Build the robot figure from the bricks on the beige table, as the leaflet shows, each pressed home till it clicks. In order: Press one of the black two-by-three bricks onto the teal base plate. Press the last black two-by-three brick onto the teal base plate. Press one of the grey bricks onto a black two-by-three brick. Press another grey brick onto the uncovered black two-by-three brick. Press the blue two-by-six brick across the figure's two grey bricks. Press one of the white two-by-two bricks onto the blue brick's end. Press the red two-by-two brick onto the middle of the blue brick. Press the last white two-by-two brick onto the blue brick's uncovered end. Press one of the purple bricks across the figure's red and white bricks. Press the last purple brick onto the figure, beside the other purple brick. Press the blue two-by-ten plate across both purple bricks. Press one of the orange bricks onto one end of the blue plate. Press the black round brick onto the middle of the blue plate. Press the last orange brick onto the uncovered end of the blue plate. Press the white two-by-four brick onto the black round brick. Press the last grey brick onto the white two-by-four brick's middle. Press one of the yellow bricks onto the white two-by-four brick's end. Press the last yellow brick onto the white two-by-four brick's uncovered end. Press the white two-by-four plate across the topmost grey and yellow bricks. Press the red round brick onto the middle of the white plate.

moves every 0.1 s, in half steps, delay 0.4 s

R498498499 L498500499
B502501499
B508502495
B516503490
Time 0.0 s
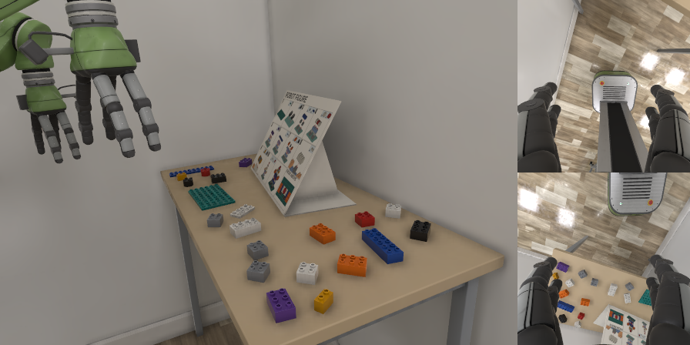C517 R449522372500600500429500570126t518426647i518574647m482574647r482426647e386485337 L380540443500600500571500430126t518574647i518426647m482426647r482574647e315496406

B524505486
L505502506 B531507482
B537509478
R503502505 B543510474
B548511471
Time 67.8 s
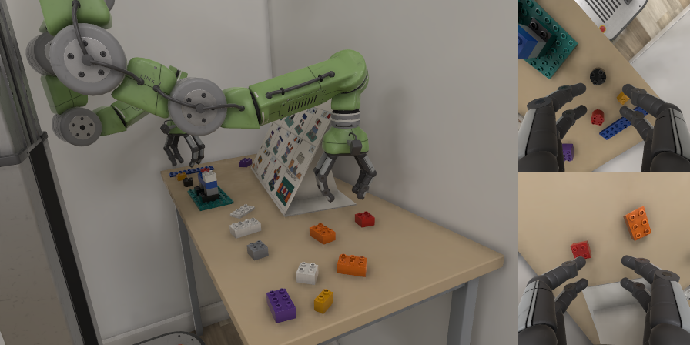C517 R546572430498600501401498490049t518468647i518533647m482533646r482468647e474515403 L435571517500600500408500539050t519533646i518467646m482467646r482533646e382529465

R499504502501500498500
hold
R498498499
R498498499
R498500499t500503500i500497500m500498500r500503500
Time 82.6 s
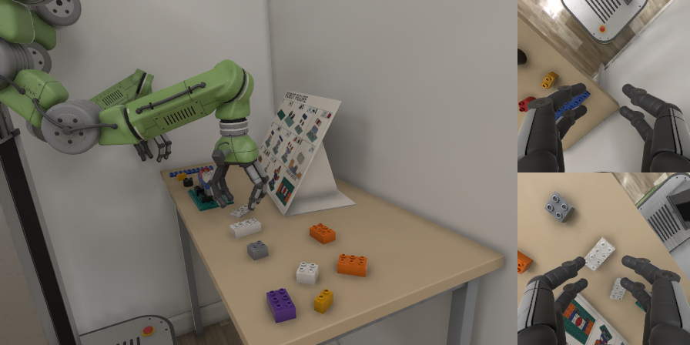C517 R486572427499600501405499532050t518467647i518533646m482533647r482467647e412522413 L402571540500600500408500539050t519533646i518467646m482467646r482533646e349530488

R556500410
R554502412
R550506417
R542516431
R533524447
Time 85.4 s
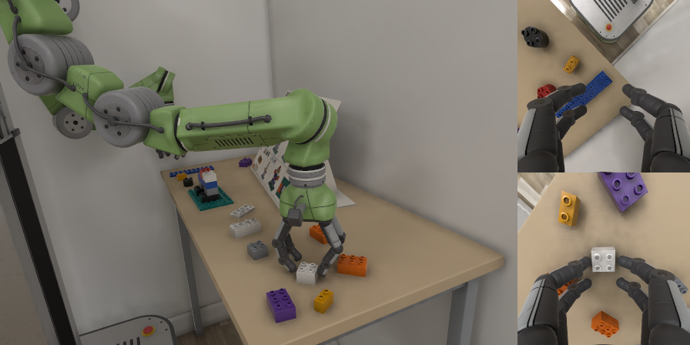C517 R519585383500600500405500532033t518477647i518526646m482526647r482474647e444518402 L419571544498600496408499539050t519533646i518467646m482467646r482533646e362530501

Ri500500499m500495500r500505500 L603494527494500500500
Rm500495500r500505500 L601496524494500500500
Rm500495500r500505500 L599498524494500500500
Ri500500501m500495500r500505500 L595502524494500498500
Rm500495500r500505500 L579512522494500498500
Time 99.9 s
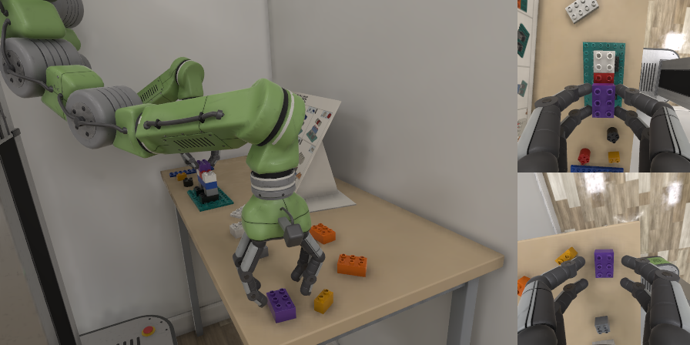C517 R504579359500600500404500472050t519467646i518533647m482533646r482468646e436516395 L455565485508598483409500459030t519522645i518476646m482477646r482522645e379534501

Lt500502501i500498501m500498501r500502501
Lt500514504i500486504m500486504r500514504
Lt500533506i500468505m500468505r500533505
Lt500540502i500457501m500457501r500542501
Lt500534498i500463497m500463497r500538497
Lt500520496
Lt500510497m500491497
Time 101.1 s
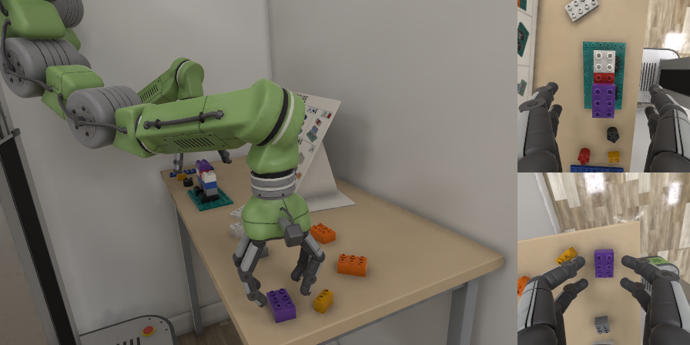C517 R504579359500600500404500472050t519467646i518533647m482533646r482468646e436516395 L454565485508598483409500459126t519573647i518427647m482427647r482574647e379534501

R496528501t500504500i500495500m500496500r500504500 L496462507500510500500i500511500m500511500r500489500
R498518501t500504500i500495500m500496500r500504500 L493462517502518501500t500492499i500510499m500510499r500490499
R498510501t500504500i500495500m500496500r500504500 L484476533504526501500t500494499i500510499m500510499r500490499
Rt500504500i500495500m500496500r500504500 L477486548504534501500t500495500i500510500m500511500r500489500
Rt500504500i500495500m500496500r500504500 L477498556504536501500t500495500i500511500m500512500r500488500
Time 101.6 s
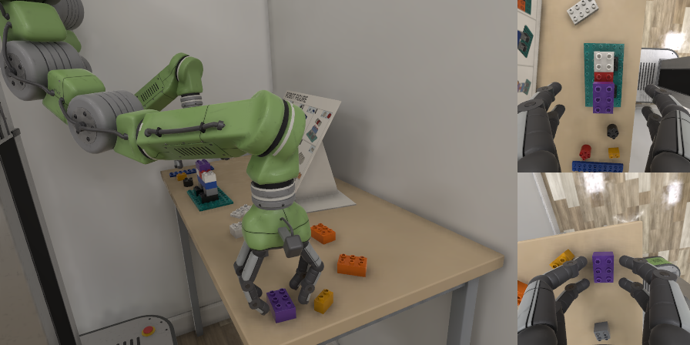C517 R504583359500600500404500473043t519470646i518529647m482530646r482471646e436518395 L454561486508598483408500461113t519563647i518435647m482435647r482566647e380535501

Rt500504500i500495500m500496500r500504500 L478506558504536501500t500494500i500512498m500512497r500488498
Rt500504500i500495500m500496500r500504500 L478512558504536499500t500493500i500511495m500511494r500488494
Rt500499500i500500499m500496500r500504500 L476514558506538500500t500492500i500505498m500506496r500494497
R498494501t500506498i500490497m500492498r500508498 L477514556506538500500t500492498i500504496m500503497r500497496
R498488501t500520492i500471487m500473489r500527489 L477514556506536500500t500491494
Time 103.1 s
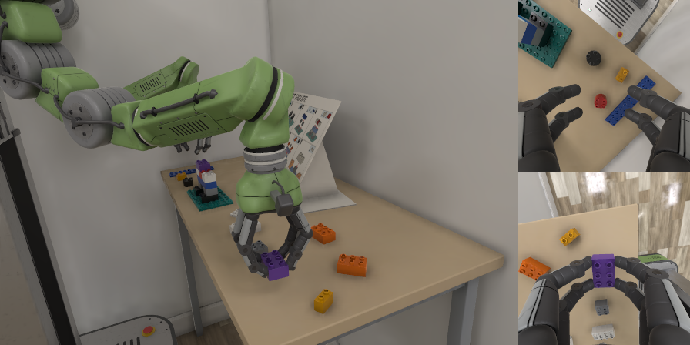C517 R502571368501600500404501471025t519479646i518520646m482520645r482480646e432517399 L438565528496600493417501556062t519539641i518461641m482461640r482539640e371521505

R473486603502496501500 L479532548506536495500
R472486602502496501500 L484538541504536495500
R467486603 L486540531503534497500
R465486602502496501500 L489540522503528497500
R462488599 L493534510503516497500
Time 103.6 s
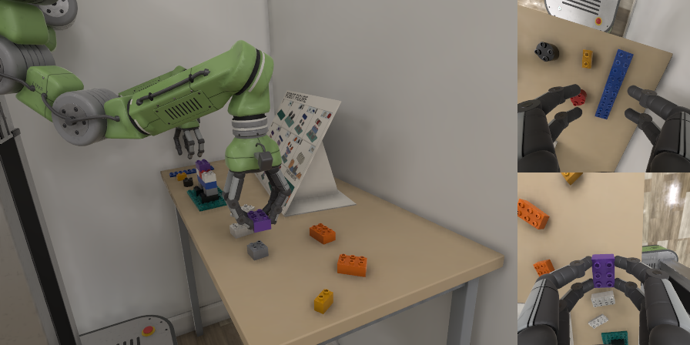C517 R497565392501600499405500469025t519479645i518520646m482520645r482480646e422517408 L433572542497600497439500579062t519539641i518461641m482461640r482540640e369522505

R460488599501496502500 L495524503502508499500
R457486596501496502500 L498512499
R454486597
R452488596504496501500
R449488593
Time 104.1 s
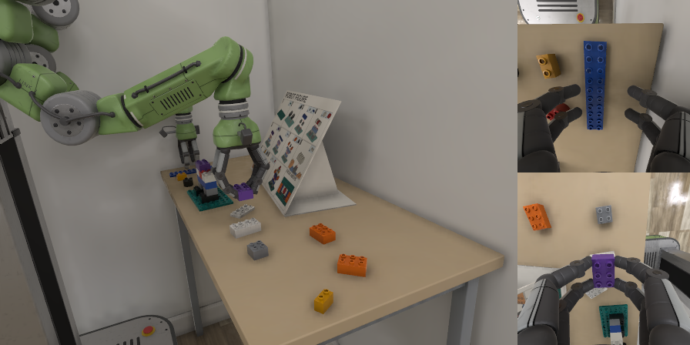C517 R487561423501600499406500465025t519479645i518520646m482520645r482480646e413518413 L430583549500600500463500593062t519539641i518461641m482461640r482540640e367525505

R447486593502496501500
R447486593
R450490591501496502500
R451498586
R460508571502498501500
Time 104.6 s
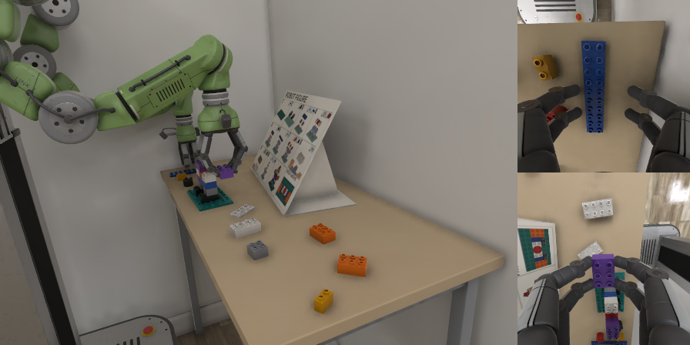C517 R476558446501600499407500462025t519479645i518520646m482520645r482480646e409517414 L430584550500600500464500593062t519539641i518461641m482461640r482540640e367526505

R469518553502498501500
R481524530
R490522512
R498516501
R501510498
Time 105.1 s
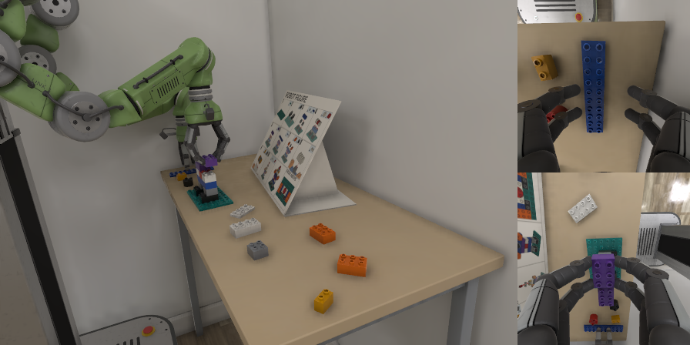C517 R462557471500600499409500459025t519479645i518520646m482520645r482480646e410518419 L430584550500600500464500593062t519539641i518461641m482461640r482540640e367526505

Re492478491 Le500460500
R498502499
Re493482494
hold
Re495486494
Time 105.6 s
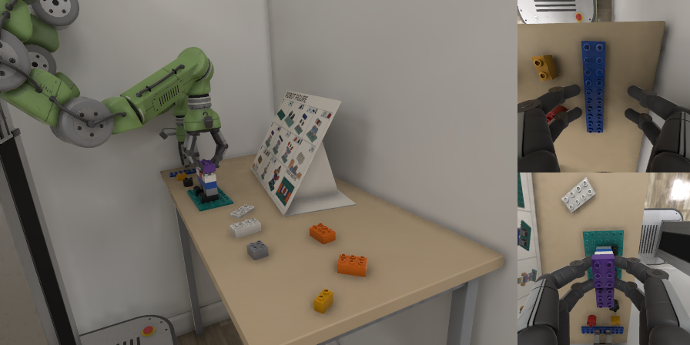C517 R460562474500600500409500459025t519479645i518520646m482520645r482480646e410521420 L430584550500600500464499593062t519539641i518461641m482461640r482540640e367526505

hold
hold
hold
hold
R499498498 L499498498
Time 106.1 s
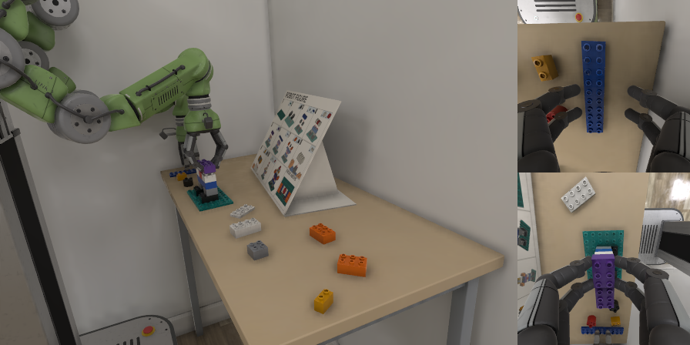C517 R460562474500600500409500459025t519479645i518520646m482520645r482480646e410519419 L430584550500600500464500593062t519539641i518461641m482461640r482540640e367521505

L499498496
R499500498
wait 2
R496500501
R493500504
R494502505500502500500
hold
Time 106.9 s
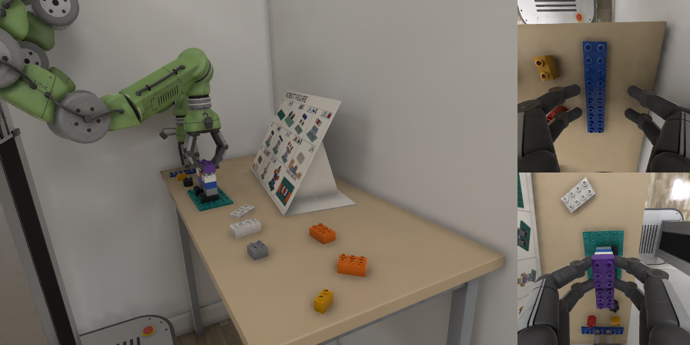C517 R460563474500600500409500459025t519479645i518520646m482520645r482480646e410519419 L430584549500600500464500593062t519539641i518461641m482461640r482540640e367521504

R498504499
R498506499
R498510499
R497516497
R497522497
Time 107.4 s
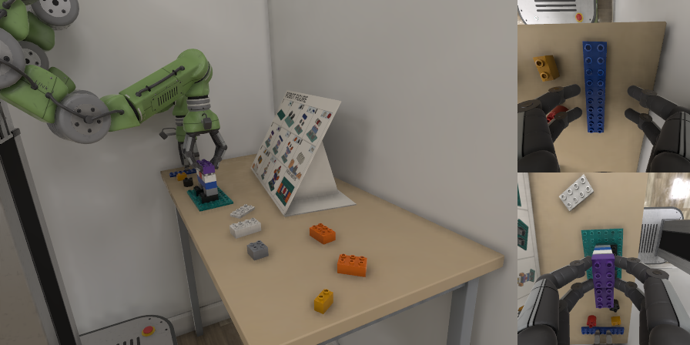C517 R460563475500600499408500460025t519479645i518520646m482520645r482480646e410519419 L430584549500600500464500593062t519539641i518461641m482461640r482540640e367521504

R497526497500500500500
R497522497
R497522497
hold
hold
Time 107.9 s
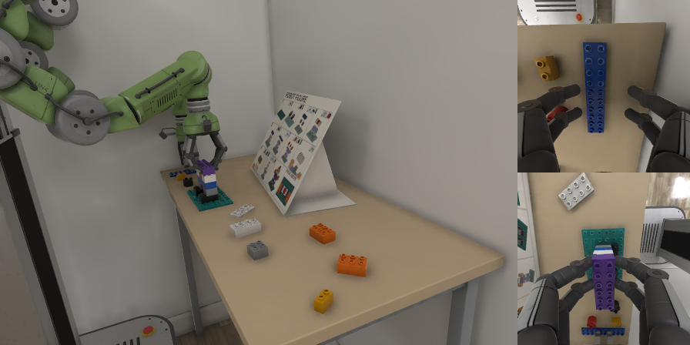C517 R460565475500600500408500460024t519480645i518520646m482520645r482480645e410520419 L429584549500600500464500593062t519539641i518461641m482461640r482540640e367521504

L502502499
L504506499498500499500
L504514499
L502518501
L500518500
L500516500
hold
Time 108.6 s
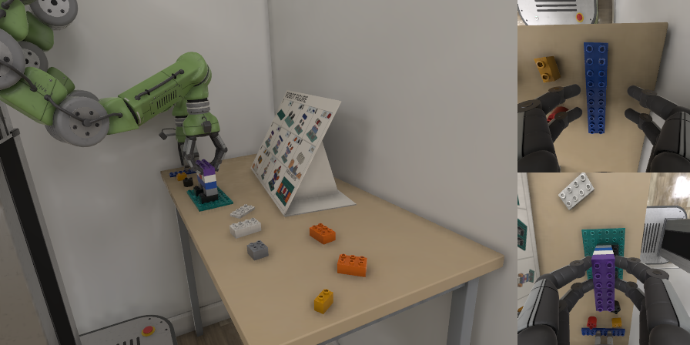C517 R460565475501600501408501460024t519480645i518520646m482520645r482480645e409521419 L430584549500600500464500593062t519539641i518461641m482461640r482540640e367521505

hold
R497510497t499525489i500463481m500465482r500535482 L500510500t500498497i500503496m500503496r500497496
R497500497t500509497i500486496m500487496r500513496 L500514500t500495493i500505493m500505493r500495493
R499500498t500499500i500500501m500500501r500501500 L501516498i500505493m500505493r500495493
R498500499i500501500m500501500r500499500 L501514498i500505494m500504494r500495494
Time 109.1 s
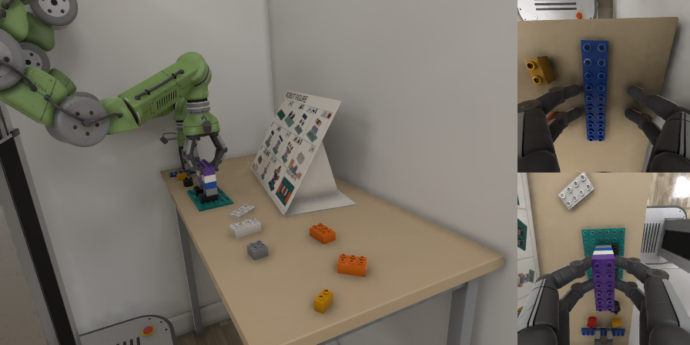C517 R460565475501600501408501460024t519480645i518520646m482520645r482480645e409521419 L430588549500600500464500593062t519539641i518461641m482461640r482540640e367522505

Rt500499500i500501500m500501500 L499512498t500498498i500505496m500505496r500495496
R499498498t500499499i500501499m500501499r500499499 Li500505498m500505498r500495498
R501492498t500495500i500507500m500506500r500495500 L497510495t500497498i500504499m500504499r500496499
R500482500t500489500i500512499m500511500r500490500 Lt500496499i500505500m500505500r500495500
R501468496t500492501i500510500m500509501r500491501 Lt500495500i500505500m500505500r500495500
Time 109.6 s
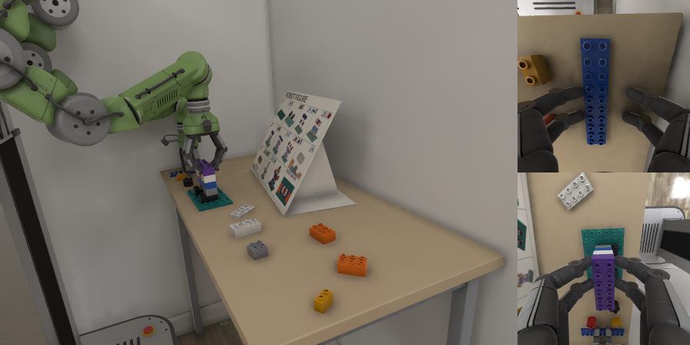C517 R460564475500600500408500460028t519478646i518522647m482522646r482478646e409520419 L430590549500600500464500593053t519535633i518466633m482466633r482534633e367523505

R507458492i500505500 Lt500496500i500505500r500495500
R520462475500498500500 Lt500496500i500505500m500505500r500495500
R534472456 Lt500495500i500504500m500504500r500495500
R549484440500498500500 Li500504501m500504501r500496501
R562494427 Lt500496501i500504501m500499501r500501501
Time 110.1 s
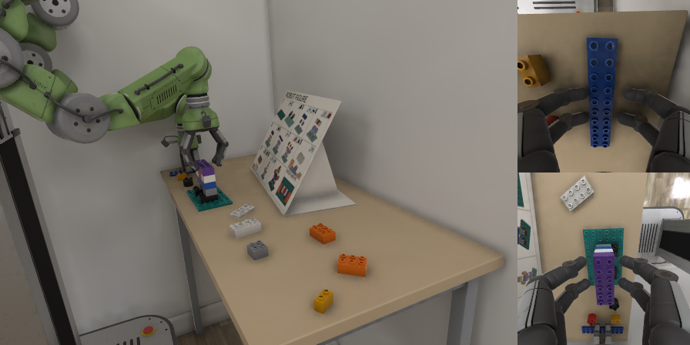C517 R460561474500600500408500460048t519468646i518532646m482531646r482469646e409518419 L430591549500600500464500593041t519531630i518474630m482474630r482526630e367523505

R568500420498496499500 Lt500496500i500499500
R570502419498496499500 Lt500498500
R570504421 Lt500493496i500512494m500513494r500487494
R572504419499498498500 Lt500486493i500525487m500524487r500476487
R574506422499496498500 Lt500481489i500531480m500531480r500470480
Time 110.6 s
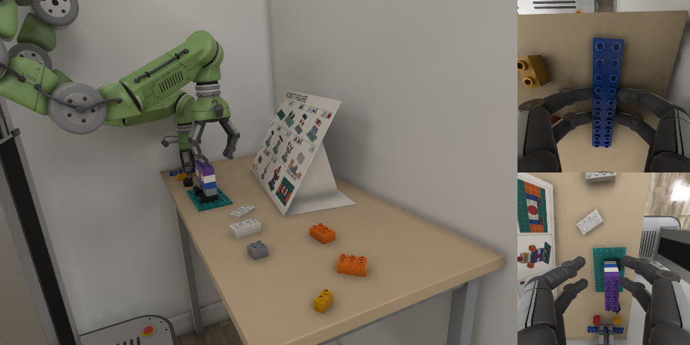C517 R471554461500600501409500459050t519467646i518533646m482533647r482467646e411514417 L430591549501600500464500593029t519524631i518479631m482478631r482522631e367523505

R575508422499496498500
R576510427
R579510430499498498500 L498502499m500529481
R579512438499496498500 L496498499
R579516446 L497492497
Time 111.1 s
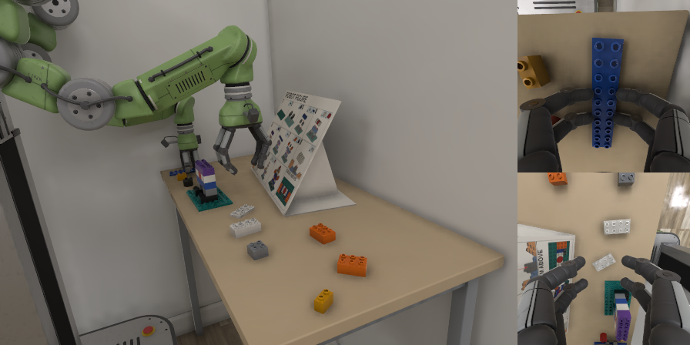C517 R491555439500600501410500456050t519467646i518533646m482533647r482467646e419512417 L430591549500600500464500593026t519522630i518480629m482479629r482521629e367523505

R573522457499498498500 L500474494
R567528466 L504456487
R556538473499498498500 L515448465
R544546480 L524448442
R529556486501498496500 L528456433500508500500
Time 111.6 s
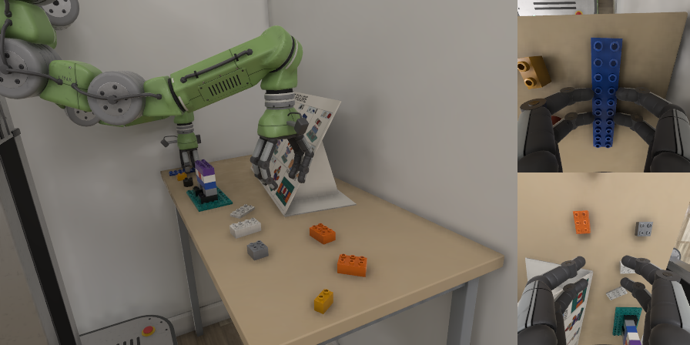C517 R512559421499600500412499453050t519467646i518533646m482533647r482467646e437510415 L430591549500600500464500593026t520522630i518480630m482480630r482522630e367523505

R519560493501498496500 L528466433500518500500
R509548498 L527474439498528501500
R502530501 L522478448498536501500
R499514504 L518480453498538499500
L518478453498538499500
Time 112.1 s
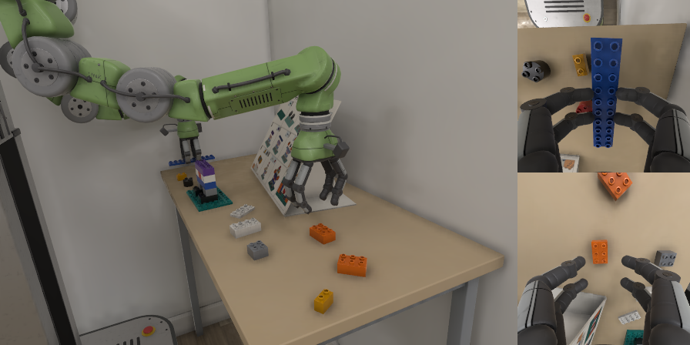C517 R526569414499600500412499452050t519467646i518533646m482533647r482467646e450510413 L434579539500600500465500594026t520522630i518480630m482480630r482522630e365520503

R498500501 L520478454498538499500
L520480454498538499500
L518480453500538500500
L520478454500538500500
L518480453498538499500
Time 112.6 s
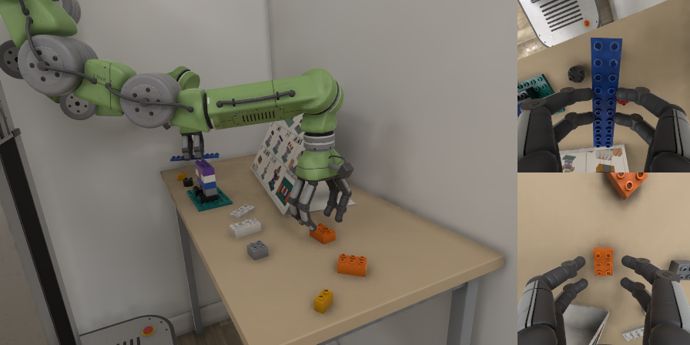C517 R528579414500600500413500451050t519467646i518533646m482533647r482467646e451512412 L441572524500600500494500600026t520522630i518480630m482480630r482522630e367517503

L518480453498538499500
L518478453498538499500
L520478454498538499500
L520480454500538500500
L518480453500538500500
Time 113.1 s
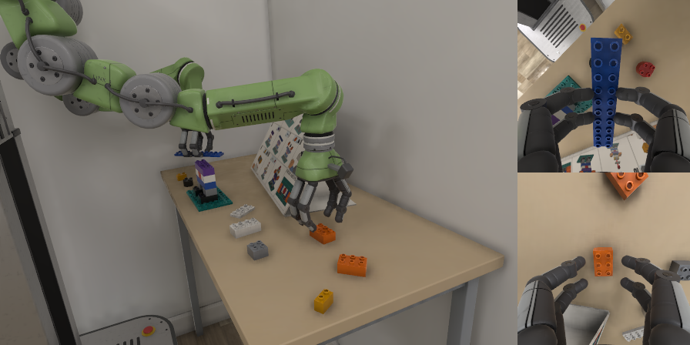C517 R528579414500600500413500451050t519467646i518533646m482533647r482467646e450512412 L448566510500600500533500594026t520522630i518480630m482480630r482522630e371514503

L518478453498538499500
L518480453498538499500
L519484451498538499500
L519488451499536498500
L516498459499532498500
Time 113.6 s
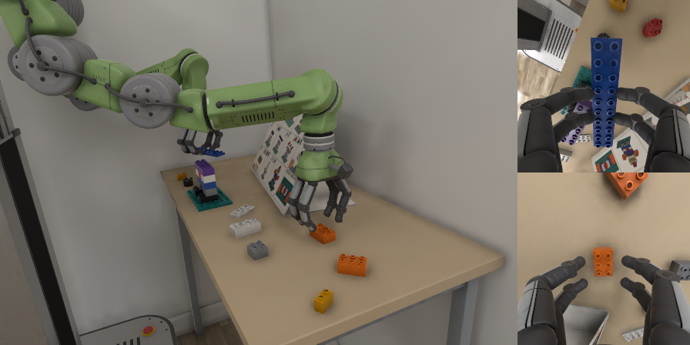C517 R528579414500600500413500451050t519467646i518533646m482533647r482467646e450512412 L453561497499600501565500576026t520522630i518480630m482480630r482522630e378511502

L514508469500528500500
L508516481500518500500
L502520492498508499500
L498516499
L498510501
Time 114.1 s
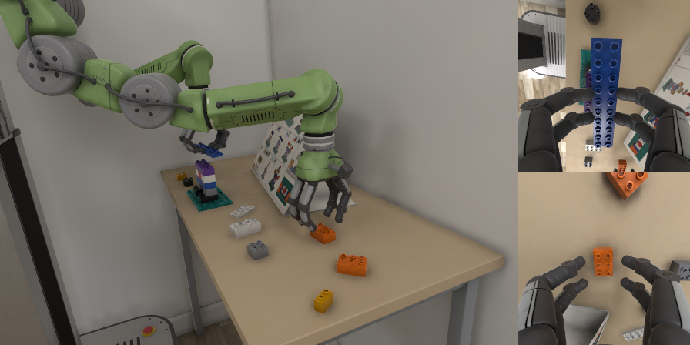C517 R528579414500600500413500451050t519467646i518533646m482533647r482467646e450512412 L459558484500600500587500549026t520522630i518480630m482480630r482522630e384508499

hold
hold
L498500501t499481488i501530481m501529481r501469480
hold
Le496482501
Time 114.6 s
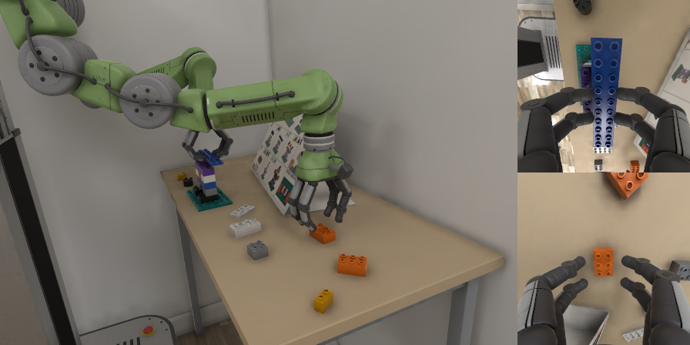C517 R528579414500600500413500451050t519467646i518533646m482533647r482467646e450512412 L461562481500600500591501541026t520522630i518480630m482480630r482522630e386510498

Re502502501 Le498482499
hold
hold
hold
hold
hold
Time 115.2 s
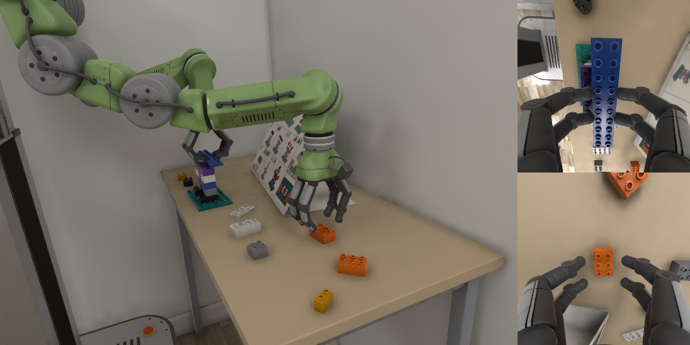C517 R528579414500600500413500451050t519467646i518533646m482533647r482467646e450513412 L461562481500600500591500542026t520522630i518480630m482480630r482522630e386508498

R498496501 L497498503i501530481m501529481r501469480
Li501530481m501529481r501469480
R498498501 Li501530481m501529480r501469480
Li501530480m501529480r501469480
Li501530480m501529480r501469480
L492502498i501530481m501529480r501469480
L481504492498502499500i501530481m501529480r501469480
L476504489i501530481m501529480r501469480
L481502492498500499500i501530481m501529480r501469480
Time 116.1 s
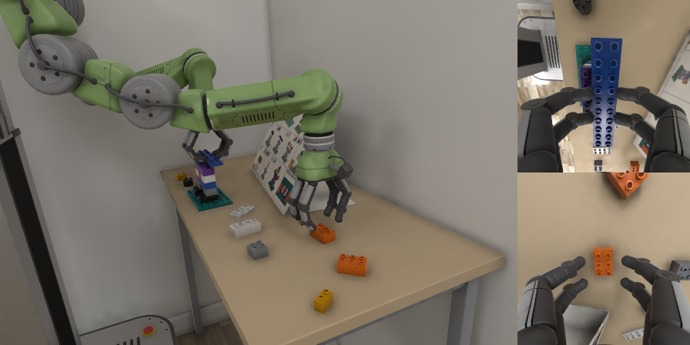C517 R528579414500600500413500451050t519467646i518533646m482533647r482467646e450513412 L461562482500600500591500542026t520522630i518480630m482480630r482522630e385508498

L489504497i501530481m501529480r501469480
L494504498i502530481m502529480r501469480
R499498502 L496504499i502530481m502529480r502469480
L498504501i502530481m502529480r502469480
L498510501i502530481m502529480r502469480
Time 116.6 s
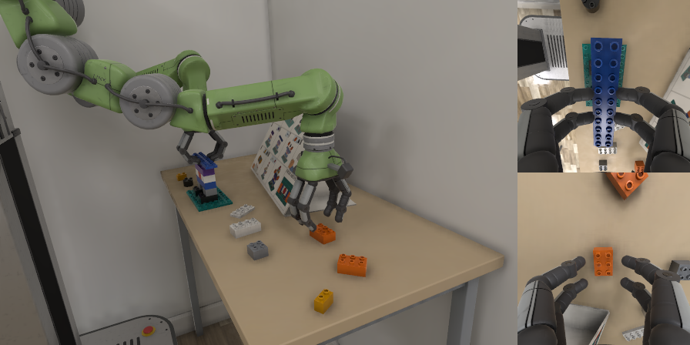C517 R528579414500600500413500451050t519467646i518533646m482533647r482467646e450513412 L457563479500600498591501541026t520522630i518480630m482480630r482522630e382509498

L496518501i502530481m502529480r502469480
L496528501i502530481m502529480r502469480
L493540502
L493544502
hold
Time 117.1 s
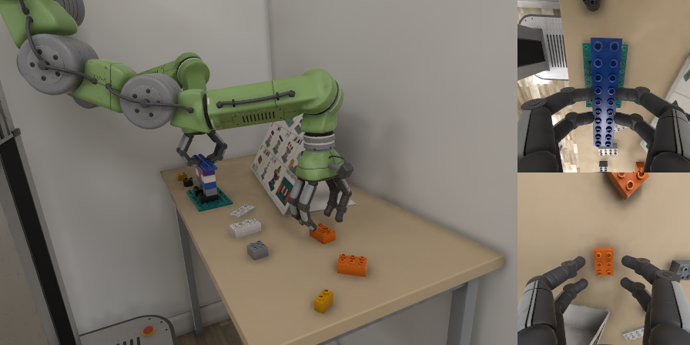C517 R528579414500600500413500451050t519467646i518533646m482533647r482467646e451513413 L457565479500600498591500541026t520522630i518480630m482480630r482522630e382509498

Lt499481491i500530481m500529482r500470482
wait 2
L493518502t499490495i500517492m500517492r500483492
L493502502t500500499i500501500m500501500r500499500
L493500502t500501499i500499500m500499500r500500501
hold
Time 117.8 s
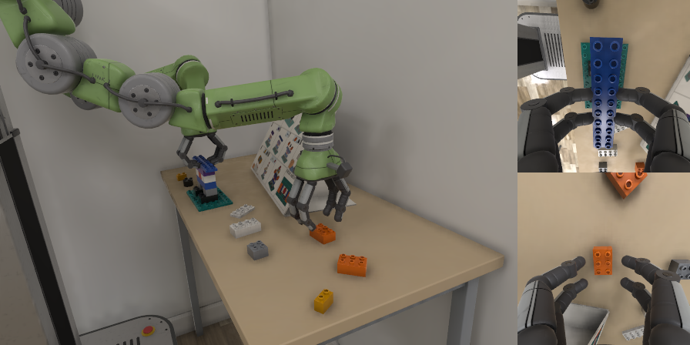C517 R528578414500600500413500451050t519467646i518533646m482533647r482467646e451513413 L457566479502600498591499541026t519522629i518480629m482480629r482522629e382510498

Lt500500501r500499500
Li500501500m500501500
Lt501500500
hold
Li500502500r500498499
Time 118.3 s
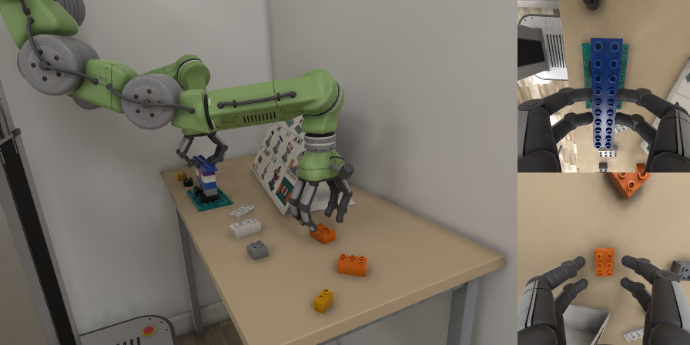C517 R528579414500600500413500451050t519467646i518533646m482533647r482467646e451513413 L457566479500600498591501541029t519523629i518478630m482479629r482523630e381510498

Li500501500r500499500
Lt501505506i500495506m500495506r500505506
L498500501t502519515i500479516m500479516r500521516
Lt500536517i500460517m500460517r500539517
Lt499541510i500455509m500456510r500543509
Lt497529503
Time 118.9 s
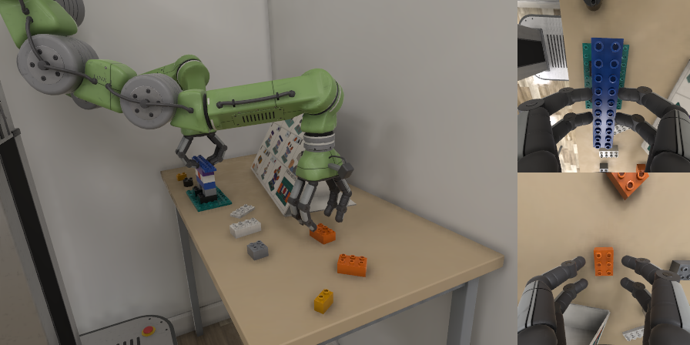C517 R528579414500600500413500451050t519467646i518533646m482533647r482467646e451513413 L456566479500600498591501541030t520524629i518478630m482478630r482523630e381510498

Lt497515499i500485498m500485498r500514498
Lt498505499m500495499r500505499
Lr500502500
R498502501t500502500i500498500m500497500r500502500 L498498501t500495500i500503500m500503500r500496500
R498514501t500504500i500496500m500495500r500505500 L498486501t500489500i500509500m500510500r500490500
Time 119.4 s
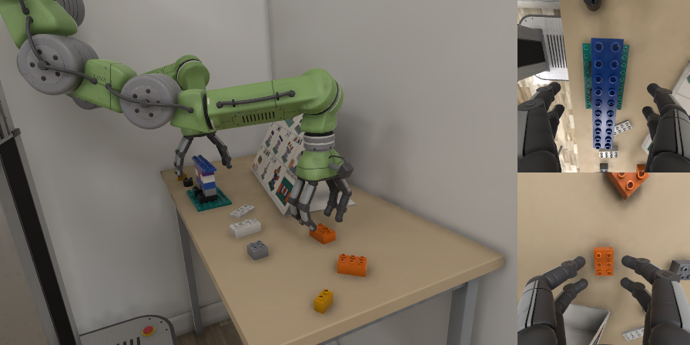C517 R528579414500600500413500451050t519467646i518533646m482533647r482467646e451513413 L456566479500600498591501541126t520571647i518429647m482429647r482571647e381510498

R499528502t500504500i500496500m500495500 L498472501500502500500t500488500i500512500m500512500r500488500
R498528501t500504500i500495500m500495500r500505500 L498466501500512500500t500490500i500511500m500511500r500489500
R498518501t500504500i500496500m500495500r500505500 L495468503500524500500t500494500i500511500m500511500r500488500
R498508501t500504500i500496500m500495500r500505500 L492474506500532500500t500495500i500511500m500511500r500488500e500494500
Rt500504500i500496500m500495500r500504500 L487478509500536500500t500495500i500511500m500511500r500488500e498502501
Rt500504500i500496500m500495500r500504500 L484484512502538501500t500494500i500511500m500511500r500488500e493502502
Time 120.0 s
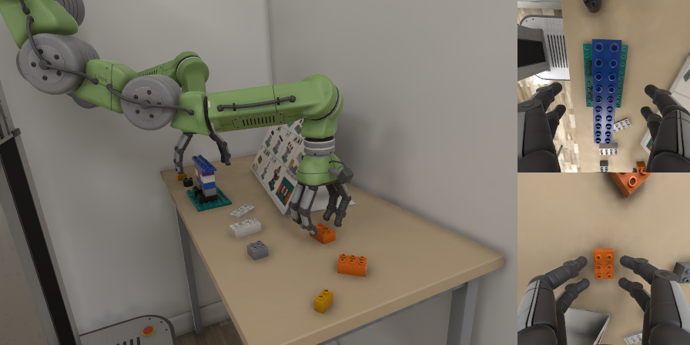C517 R528582414500600500413500451044t519471646i518530646m482529647r482471646e451513413 L456563479500600498591501540112t518564647i518435647m482436647r482564647e381509498

Rt500504500i500496500m500495500r500504500 L483488516502538501500t500493500i500511500m500511500r500488500e491502503
Rt500504500i500496500m500499500r500499500 L480492517500538500500t500492500i500512500m500512500r500488500e488504505
Rt499500500i500499500m500498499r500501500 L480494517500536500500t500491500i500512500m500512500r500490500e486500506
R498494499t500513495i500481493m500479492r500520493 L478498516500536500500t500491500i500505500m500505500r500495500e486502504
R498488499t500526488i500464482m500462480r500538481 L478500516502538501500t500491500i500505500m500505500r500496500e484504506
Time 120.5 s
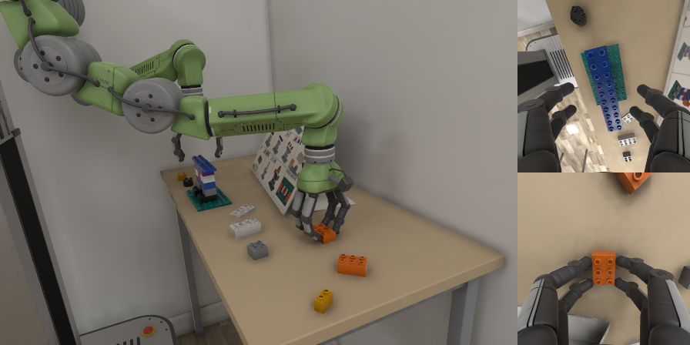C517 R528585414500600500413500451032t519477646i518524646m482523647r482477646e451515413 L454556481500600499599500512086t518554647i518452647m482452647r482547647e380507499

R498470501500506500500t500534481i500454471m500453469r500548469 L478502516502538501500t500490500r500498500e484504506
R495452503500512500500i500455472m500454470r500547470 L480502517500538500500t500493498i500514497m500514497r500486497e484506504
R486440506500520500500 L480502517500538500500t500498500i500501500m500501500r500499500
R476432512500526500500t500531483r500546471 L478502518500538500500t500499500
R461434518500528500500e491496503 L478500518500536500500r500506501e482504505
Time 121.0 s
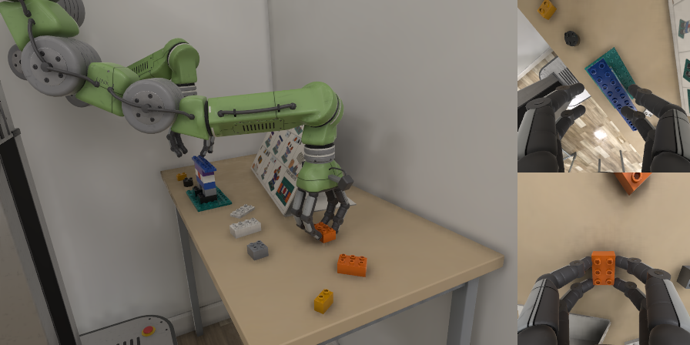C517 R528584414500600500413500451026t519479646i518521646m482520646r482478646e451515413 L449555485500600499597500476059t518540647i518465647m482465647r482534647e375508500

R449440524499530502500e486502504 L478500518500536500500e482506503
R436450533499532502500e486506506 L480500517500538500500e482502503
R426458538500534500500e479508506 L480500517502538501500e482504503
R421466547500536500500 L478502516502536501500
R418472557500538500500 L478502516500536500500
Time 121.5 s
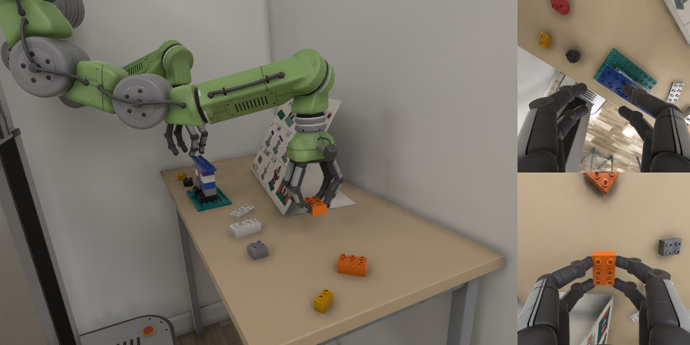C517 R523568416501600501405501469025t519481645i518521645m482520646r482479646e446513413 L444556490500600499582500443050t518534647i518468647m482468647r482532647e369509502

R420476564499538502500 L480500517501538498500e480504503
R427480570499538504500 L480502517501538498500e481506501
R430484573501538504500 L480502517500538500500e481504501
R431486576501538502500 L480502517500536500500e481504501
R433490578501538502500 L470502524500532500500e473504500
